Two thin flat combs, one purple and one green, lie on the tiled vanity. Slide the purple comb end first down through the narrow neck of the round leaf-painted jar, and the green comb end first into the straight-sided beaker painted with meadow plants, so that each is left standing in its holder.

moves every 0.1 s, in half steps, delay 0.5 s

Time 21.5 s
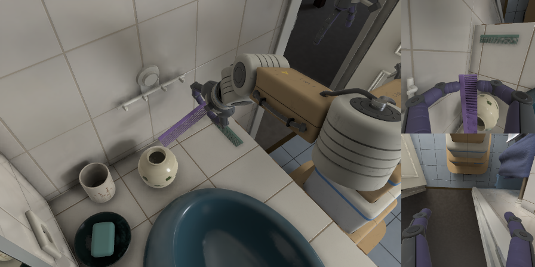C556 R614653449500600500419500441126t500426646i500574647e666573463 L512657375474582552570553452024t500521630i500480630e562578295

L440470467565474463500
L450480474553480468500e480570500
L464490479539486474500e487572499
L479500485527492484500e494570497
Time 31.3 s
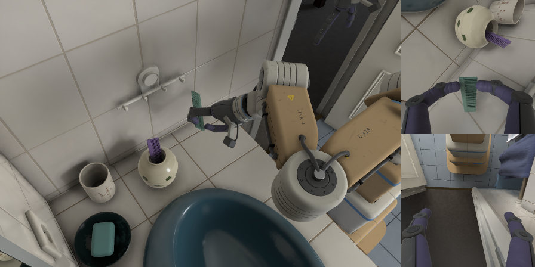C556 R614653449500600500419500441126t500426646i500574647e666573462 L510666368437573526424435499024t500521630i500480631e552610300

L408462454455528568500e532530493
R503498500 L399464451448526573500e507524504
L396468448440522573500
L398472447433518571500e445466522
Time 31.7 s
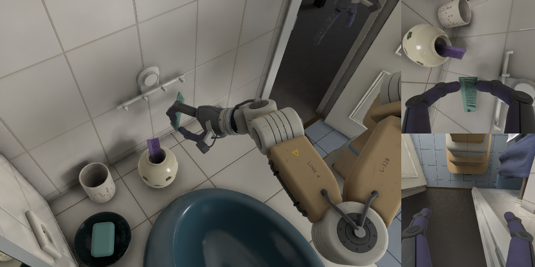C556 R614653449500600500419500441126t500426646i500574647e666573463 L495658362421552533455415526024t500521630i500480631e569623286

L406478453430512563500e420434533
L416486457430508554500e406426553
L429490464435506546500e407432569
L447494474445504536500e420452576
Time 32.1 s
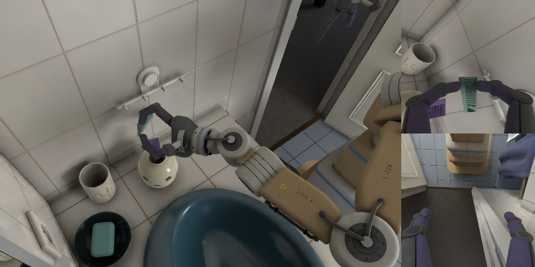C556 R614653449500600500419500441126t500426646i500574647e666573462 L471651351409520537510424564024t500521630i500480631e574628284

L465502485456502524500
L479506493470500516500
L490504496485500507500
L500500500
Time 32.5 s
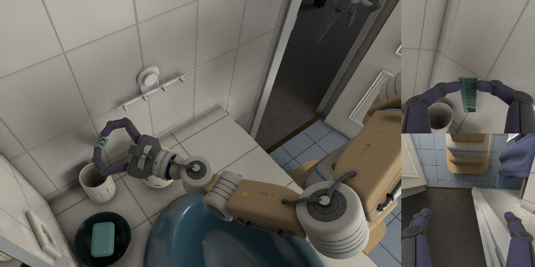C556 R614653449500600500419500441126t500426646i500574647e666573463 L454649342408504538535467588024t500521630i500480631e562617290

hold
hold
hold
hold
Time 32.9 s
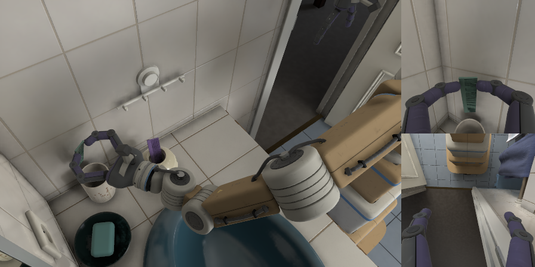C556 R614653449500600500419500441126t500426646i500574647e666573463 L446650339408500539539499592024t500521630i500480631e550611302

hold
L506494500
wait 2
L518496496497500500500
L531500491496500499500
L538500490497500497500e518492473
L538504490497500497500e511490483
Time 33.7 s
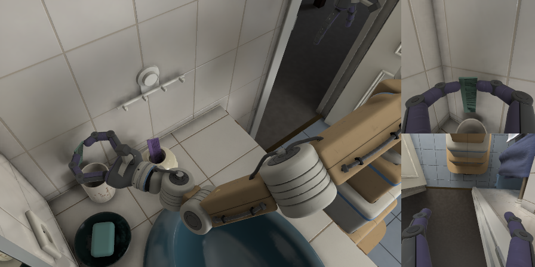C556 R614653449500600500419500441126t500426646i500574647e666573463 L446650339408501539539499592024t500521630i500480631e549611303

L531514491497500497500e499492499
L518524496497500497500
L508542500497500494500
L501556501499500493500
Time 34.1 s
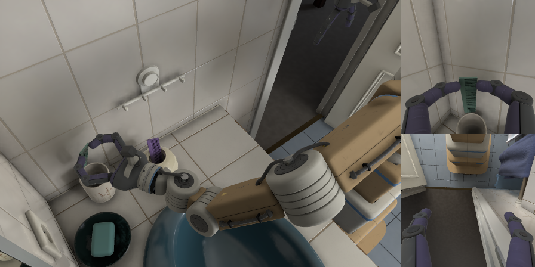C556 R614653449500600500419500441126t500426646i500574647e666573463 L451651337408502539539501592024t500521630i500480631e553610299

L500564503497500492500
L500562503496500493500e481538543
L501554501497500494500e489540531
L501548499497498494500e496538521
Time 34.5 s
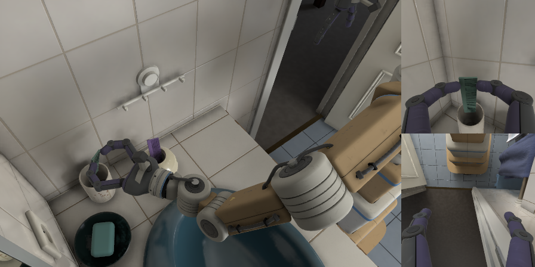C556 R614653449500600500419500441126t500426646i500574647e666573463 L454658336408506539539501592024t500521630i500480631e552610300

L501532501499498496500e497526517
L503522500499500496500
L503508500
hold
